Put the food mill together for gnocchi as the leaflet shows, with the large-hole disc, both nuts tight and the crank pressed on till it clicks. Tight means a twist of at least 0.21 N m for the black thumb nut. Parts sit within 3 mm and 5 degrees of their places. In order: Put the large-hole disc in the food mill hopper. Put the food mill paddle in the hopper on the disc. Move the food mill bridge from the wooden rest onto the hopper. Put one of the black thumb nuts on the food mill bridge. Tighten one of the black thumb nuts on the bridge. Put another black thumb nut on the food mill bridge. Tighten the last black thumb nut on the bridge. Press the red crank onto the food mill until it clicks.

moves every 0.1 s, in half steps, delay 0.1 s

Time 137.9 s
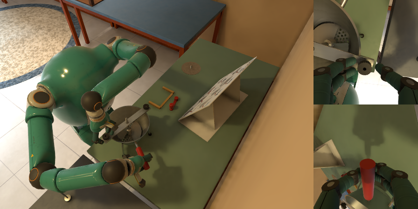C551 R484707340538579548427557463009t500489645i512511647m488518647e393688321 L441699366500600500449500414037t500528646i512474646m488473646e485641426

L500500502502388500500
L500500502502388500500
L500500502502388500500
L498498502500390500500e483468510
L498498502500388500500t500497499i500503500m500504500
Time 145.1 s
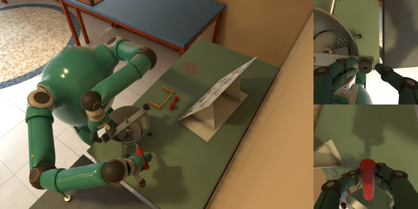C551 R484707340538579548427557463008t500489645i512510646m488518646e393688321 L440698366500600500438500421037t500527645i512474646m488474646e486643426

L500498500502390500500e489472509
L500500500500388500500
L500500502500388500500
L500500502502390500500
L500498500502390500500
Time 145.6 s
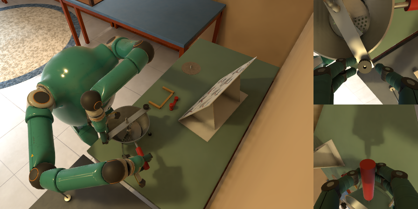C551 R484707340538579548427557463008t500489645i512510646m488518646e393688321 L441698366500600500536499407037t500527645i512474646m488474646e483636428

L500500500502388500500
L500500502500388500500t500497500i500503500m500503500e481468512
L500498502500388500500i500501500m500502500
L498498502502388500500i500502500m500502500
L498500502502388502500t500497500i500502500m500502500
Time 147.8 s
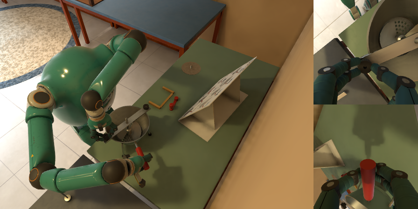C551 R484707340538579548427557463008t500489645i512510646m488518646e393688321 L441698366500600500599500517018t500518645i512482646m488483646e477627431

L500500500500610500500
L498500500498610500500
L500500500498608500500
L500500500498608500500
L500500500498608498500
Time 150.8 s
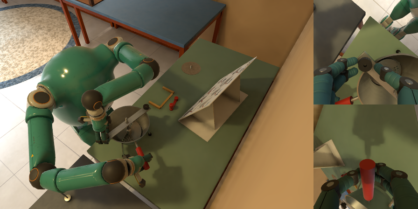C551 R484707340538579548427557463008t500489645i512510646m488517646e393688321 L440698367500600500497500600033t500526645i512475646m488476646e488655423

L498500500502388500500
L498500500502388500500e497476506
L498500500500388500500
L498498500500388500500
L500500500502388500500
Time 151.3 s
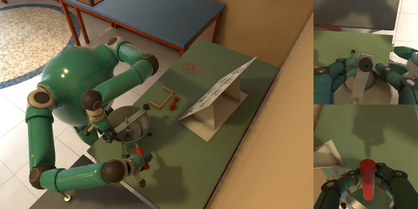C551 R484707340538579548427557463008t500489645i512510646m488517646e393688321 L440698367500600500413500550037t500528646i512473646m488474646e488650424

L500500498502388500500
L500498498500388500500
L500498500500388500500
L500500500502388500500
L498500500502388500500
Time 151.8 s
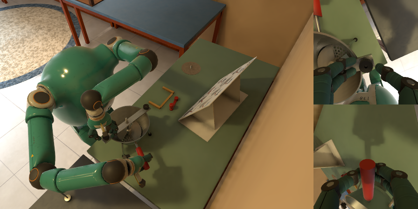C551 R484707340538579548427557463008t500489645i512510646m488517646e393688321 L440698366500600500413500451037t500528646i512473646m488473646e487645426

L500500498502388500500
L500498500500388500500e491472509
L500498500500388500500
L500498502500388500500
L500500500502390500500
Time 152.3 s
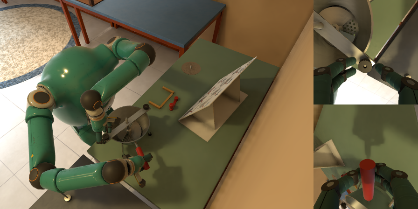C551 R484707340538579548427557463008t500489645i512510646m488517646e393688321 L440698366500600500488500401037t500528646i512473646m488473646e484638427

L500500500502388500500
L500500500502388500500e483470510
L500500502500388500500
L500498502500390500500t500497500i500504500m500504500
L498500502502388502500t500497499i500502500m500502500
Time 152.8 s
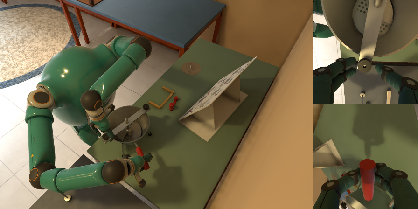C551 R484707340538579548427557463008t500489645i512510646m488517646e393688321 L441698366500600500585499447037t500528646i512473646m488473646e480631430

L498500502502388502500t500497500i500502500m500502500
L498500502502390500500t500497500i500502500m500502500
L498500502502396500500t500494499i500504499m500505499
L498502502500422500500t500499500i500500501m500501500
L500504502500454500500t500497499i500503500m500503500
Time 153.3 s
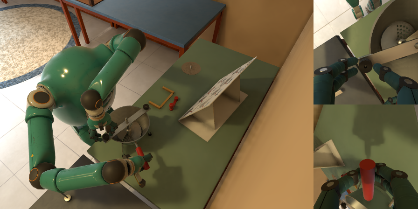C551 R484707340538579548427557463008t500489645i512510646m488517646e393688321 L441698367500600500590500544028t500523645i512477646m488477646e475624432

L500504500500478500500t500494498i500505499m500505499
L500504500500490500500t500490497i500508498m500508498
L500502500500494500500i500507498
Lt500492498i500505499m500506499
L498500500t500492498m500507498
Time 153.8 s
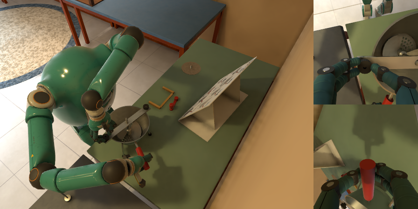C551 R484707340538579548427557463008t500489645i512510646m488517646e393688321 L441698367500600500577500564019t500518644i512483645m488481646e473623433

Li500505499
Lm500507498
Lt500491497
L498500500500508500500
L500500500500544500500
L500500500500584500500
L502500500498604500500
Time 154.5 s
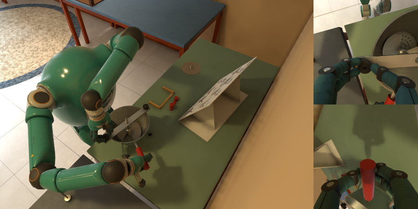C551 R484707340538579548427557463008t500489645i512510646m488518646e393688321 L441698367500600500580500560018t500518644i512483646m488482646e474624432

L502500498498608500500e521524493
L500500498498608500500
L500500498498610498500
L500500498498610500500
L500502500500608500500
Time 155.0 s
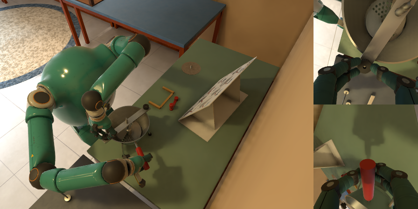C551 R484707340538579548427557463008t500489645i512510646m488518646e393688321 L441698366500600500591500460018t500517644i512483646m488482646e480631430

L500502500500608500500
L498502500498608500500
L500502500498608500500
L500502500498610498500e507520493
L500502500498608498500
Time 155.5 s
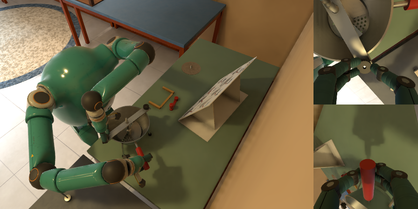C551 R484707340538579548427557463008t500489645i512510646m488518646e393688321 L441698366500600500515500401018t500517644i512483646m488481646e484639427

L500502502500608500500
L500500502500608500500
Ri500498500 L500502502498610500500
L502502502498610500500
L502502502500608500500e506516497
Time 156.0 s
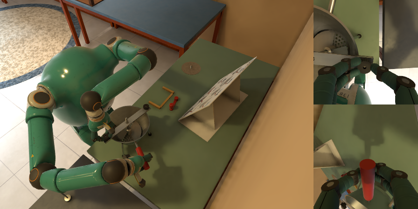C551 R484707340538579548427557463008t500489645i512510646m488518646e393689321 L440698366500600500432500427018t500517644i512483646m488481646e486645425

Ri500498499 L502502502500608500500
L502502504498608498500
L504502503498610500500
L504502503500608500500
L504502501500608500500
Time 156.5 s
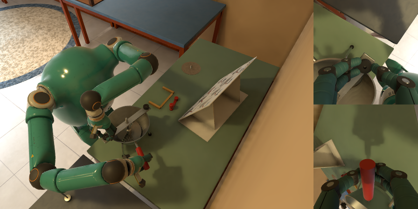C551 R484707340538579548427557463008t500489645i512510647m488518646e393689321 L440699366500600500404500529018t500518645i512483646m488482646e487650424

L504502501498608500500
L506502501498608500500
L506502501498610498500t500493498i500504499m500505499e504512500
L506502501500610498500t500498500i500501500m500502500
L506502501500600500500t500501500i500499500m500499500
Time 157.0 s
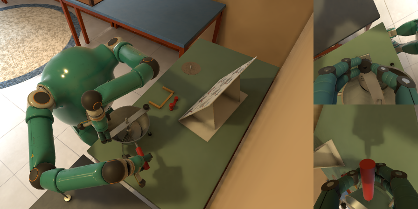C551 R484707340538579548427557463008t500489645i512510647m488518646e393689321 L440699367500600499473500596018t500518645i512483646m488482646e488654423

L506504501500562500500t500502500i500498500m500498500
L502502502500520500500t500503500i500497500m500496500
L500498502500492500500t500504500i500497500m500495500
L500494500500474500500t500506500i500494500m500494500
L498494500500440500500t500505500i500493500
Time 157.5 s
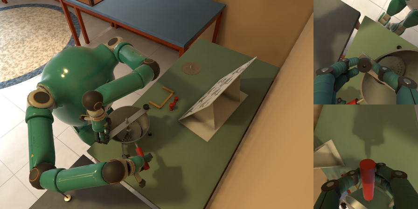C551 R484707340538579548427557463008t500489645i512510647m488518646e393688321 L440699367500600500519500598025t500521645i512479646m488479646e489656423

L498498500502406500500t500504500i500496500
L498500500502390500500
L498498498502390500500
L498498498500388500500m500499500e497476506
L498500498500388500500
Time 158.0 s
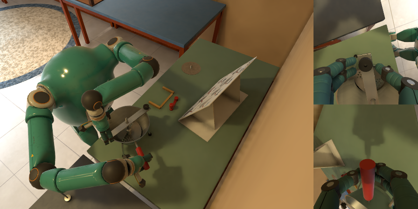C551 R484707340538579548427557463008t500489645i512510647m488518646e393688321 L440698367500600500441500581036t500527645i512473646m488474646e488653423

L498500500502388500500
L498500500502388500500
L500498498500388500500
L500498498500388500500
L500500498502388500500
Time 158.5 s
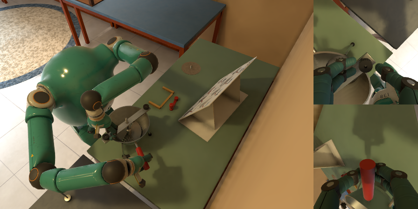C551 R484707340538579548427557463008t500489645i512510647m488518646e393688321 L440698366500600500400500501037t500527645i512473646m488474646e487647425

L500500500502388500500
L500500500502388500500e493474507
L500498500500388500500
L500498500500388500500
L502502500502388500500
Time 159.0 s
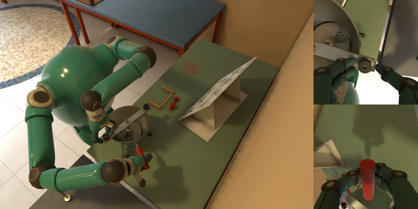C551 R484707340538579548427557463008t500489645i512510647m488518646e392688321 L440698366500600500448500414037t500527645i512473646m488474646e485641426

L502500500502388500500
L500498502502388500500
L500498502500388500500e485468512
L500500502500388500500
L500500502502390500500
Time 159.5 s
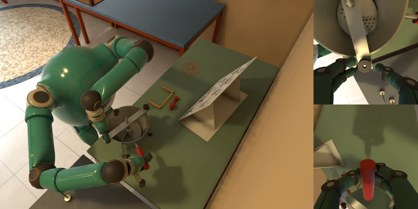C551 R484707340538579548427557463008t500489645i512510647m488518646e393688321 L441698366500600500556500417037t500527645i512473646m488474646e482635429

Rm500494498 L498496502502388500500t500497500i500503500m500503500
L498500502502388500500t500498500i500501500m500501500
L498500502500388500500t500494499i500504500m500504500
L498500502500390500500t500499500i500500501m500500501
L498500502502396500500t500496499i500503499m500503499
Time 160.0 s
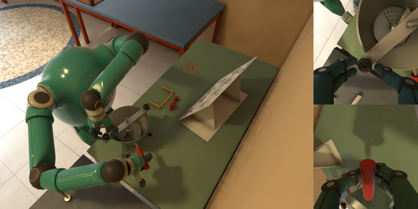C551 R484707341538579548427557463007t500489645i512510646m488517646e393689321 L441698366500600500600500506032t500525645i512475646m488475646e477627431

L498502502502422500500t500499501i500502500m500502500
L500504500500454500500t500498500
L500506500500478500500t500499501i500502501m500502501
L500506500500490502500t500496500i500504500m500504500
L500504500500496500500i500505500m500505500
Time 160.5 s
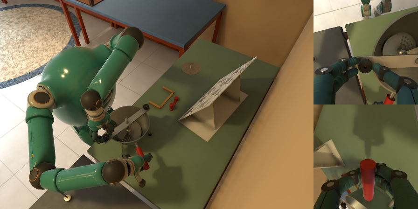C551 R484707340538579548427557463007t500489645i512510646m488517646e393689321 L441698367500600500578500562027t500522645i512478646m488478646e473623432

L500500502500498500500t500501500i500505500m500505500
L498500500t500501500i500505500m500501500
Li500505500m500499500
Li500505500m500499500
Lt500497499i500501499m500503499
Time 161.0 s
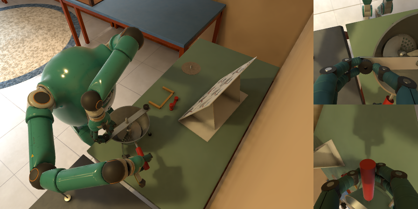C551 R484707340538579548427557463007t500489645i512510646m488517646e393689321 L441699367500600500577500564022t500521645i512484647m488481647e473623432

Ri500498499 L500500502500506500500t500493498i500504498m500506498
L502500502500542500500t500489496i500507497m500509497
L502500502498580500500t500485494i500512495m500512496
L502500500498598500500t500483493i500514494m500514495
L502500500498602500500t500481492i500516493m500517494e521522493
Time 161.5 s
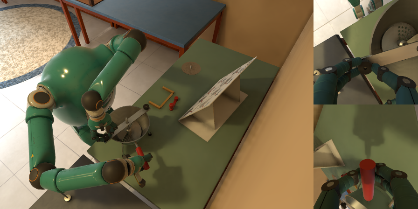C551 R484707341538579548427557463007t500489645i512509646m488517646e393689321 L441699367500600500592500539018t500519645i512485646m488482646e476626432

L502500500498604500500
L502500500498604498500
L502500498498602498500t500480491i500517493m500517493
L502500498500602500500t500481492i500516494
L504500498500602500500t500479490i500518492m500519492
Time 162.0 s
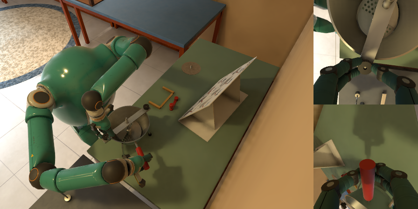C551 R484707340538579548427557463007t500489645i512509646m488517646e393688321 L441699366500600500580500440017t500518644i512485646m488483646e481632430

L504500500498602500500t500476488i500520491m500521491
L502500500498602500500t500474487i500522490m500524490
Rm500495498 L502500500498602498500e507516495
L502500500498604498500
L502500500500604498500
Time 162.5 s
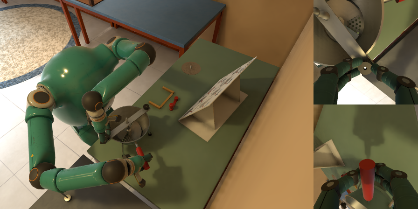C551 R484707341538579548427557463007t500489645i512509646m488517646e393688321 L441699366500600499498499400016t500518644i512486646m488483646e485639427

L502500500500602500500
L502500500500602500500
L504500500498602500500
L504500500498604500500
L502500500498602500500
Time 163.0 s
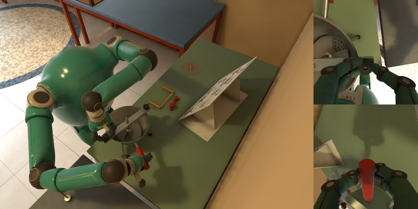C551 R484707340538579548427557463007t500489645i512509646m488517646e393688321 L440699366500600500417500444016t500518645i512487646m488484646e487645425

L502500500500594500500
L502500502500562500500
hold
hold
hold
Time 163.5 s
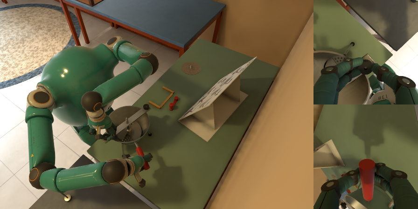C551 R484707340538579548427557463007t500489645i512509646m488517646e393688321 L440699366500600500400500496016t500519645i512487646m488484646e487649424

L504500500500520500500
L502500500500542500500
L502500500500552500500
L502500502500552500500e502500502
L502500502498552500500
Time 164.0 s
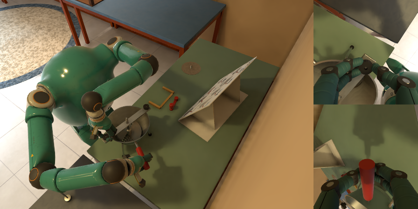C551 R484707340538579548427557463007t500489645i512509646m488517646e393688321 L440699366500600500403500526016t500519645i512487646m488484646e487650424

L502500502498552498500
L502500502500552500500
L502500500500552500500
L502500500500552500500
L502500502500554500500
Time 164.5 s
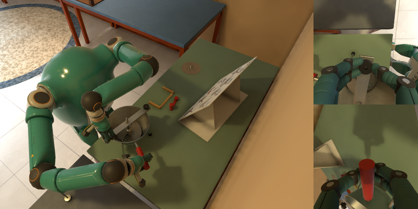C551 R484707340538579548427557463007t500489645i512509646m488516646e393689321 L440699366500600500427500568016t500519645i512487646m488484646e488652423

L502500502500554500500
L502500502500552500500
L502500502500552500500
L502500502500552500500
L502500502500552500500
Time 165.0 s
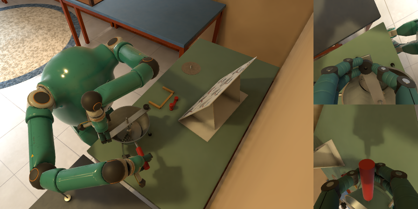C551 R484707341538579548427557463007t500489645i512509646m488516646e393689321 L440699366500600500467500595016t500519645i512487646m488484646e488654423

L502500502500554500500
L502500502500554500500
R500500500 L500500500500492500500
hold
Rt500503499i500499500
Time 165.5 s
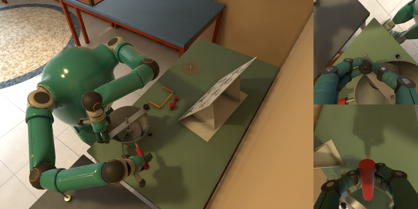C551 R484707340538579548427557463007t500489645i512509646m488517646e393689321 L440699366500600499489501599016t500518645i512487646m488484646e488656422

hold
hold
L500498502500514500500
L500498502500528500500
L500500502500532500500t500475487i500518492m500520491
L500500502500532500500t500474487i500519492
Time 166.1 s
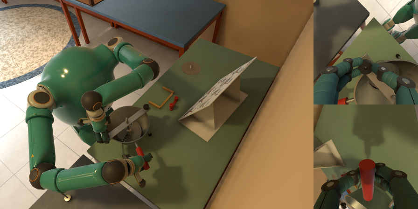C551 R484707340538579548427557463007t500489645i512509646m488517646e393689321 L440699366500600499498501600016t500519645i512487646m488484646e488656422

L502500502500534500500t500472486i500520491m500522490
L502500502500534500500
L502500502500526500500t500473486
L502500500500518500500
L502500500500514500500
